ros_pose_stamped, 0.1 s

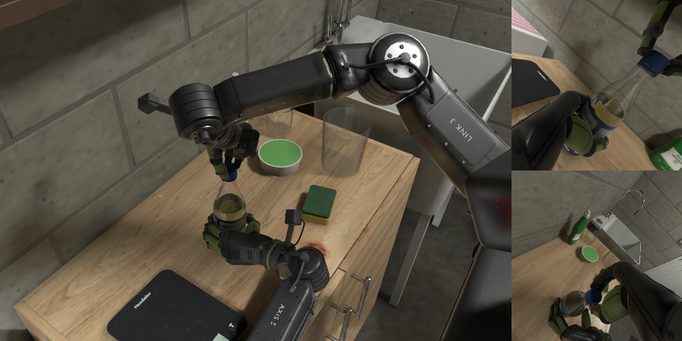R 533 -113 1036, 1 -1 -100, 16 -99 1, 22, tips 10 28 124, 24 64 125, 6 66 125, -10 43 56, -22 42 51. L 543 -125 881, 74 -62 -26, -65 -76 -2, 49, tips 14 -18 124, 21 -81 125, 4 -83 125, -13 -86 121, -28 -86 109. Camera 126 379 1598, 43 -61 -67, -82 -57 0
right_pose: {position: {x: 0.5326, y: -0.1129, z: 1.0364}, orientation: {x: 0.997, y: 0.078, z: 0.003, w: 0.003}}
right_gripper: {position: 0.0224}
right_thumb: {thumb_x: 0.0101, thumb_y: 0.0277, thumb_z: 0.1235}
right_index: {index_x: 0.0237, index_y: 0.0639, index_z: 0.1252}
right_middle: {middle_x: 0.0060, middle_y: 0.0663, middle_z: 0.1254}
right_ring: {ring_x: -0.0101, ring_y: 0.0431, ring_z: 0.0560}
right_little: {little_x: -0.0219, little_y: 0.0420, little_z: 0.0508}
left_pose: {position: {x: 0.5431, y: -0.1245, z: 0.8814}, orientation: {x: 0.744, y: -0.280, z: 0.572, w: 0.202}}
left_gripper: {position: 0.0492}
left_thumb: {thumb_x: 0.0143, thumb_y: -0.0180, thumb_z: 0.1240}
left_index: {index_x: 0.0208, index_y: -0.0811, index_z: 0.1254}
left_middle: {middle_x: 0.0039, middle_y: -0.0832, middle_z: 0.1252}
left_ring: {ring_x: -0.0128, ring_y: -0.0857, ring_z: 0.1214}
left_little: {little_x: -0.0282, little_y: -0.0864, little_z: 0.1091}

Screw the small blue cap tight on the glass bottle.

right_pose: {position: {x: 0.5325, y: -0.1133, z: 1.0363}, orientation: {x: 0.994, y: 0.105, z: 0.002, w: 0.003}}
right_gripper: {position: 0.0078}
right_thumb: {thumb_x: 0.0251, thumb_y: 0.0606, thumb_z: 0.1096}
right_index: {index_x: 0.0208, index_y: 0.0475, index_z: 0.1193}
right_middle: {middle_x: 0.0055, middle_y: 0.0474, middle_z: 0.1174}
right_ring: {ring_x: -0.0106, ring_y: 0.0427, ring_z: 0.0557}
right_little: {little_x: -0.0215, little_y: 0.0420, little_z: 0.0507}
left_pose: {position: {x: 0.5427, y: -0.1246, z: 0.8832}, orientation: {x: 0.745, y: -0.280, z: 0.571, w: 0.202}}
left_gripper: {position: 0.0343}
left_thumb: {thumb_x: 0.0175, thumb_y: -0.0532, thumb_z: 0.1141}
left_index: {index_x: 0.0204, index_y: -0.0654, index_z: 0.1239}
left_middle: {middle_x: 0.0042, middle_y: -0.0720, middle_z: 0.1232}
left_ring: {ring_x: -0.0122, ring_y: -0.0808, ring_z: 0.1205}
left_little: {little_x: -0.0283, little_y: -0.0848, little_z: 0.1094}
